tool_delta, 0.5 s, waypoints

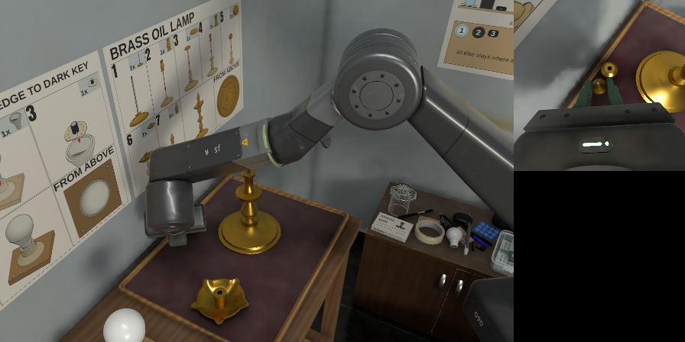R -165 640 666, -11 79 61, 98 0 18, 27. Camera 693, 0 59 81, 100 0 0

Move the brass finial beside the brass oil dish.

R441508452509500489475
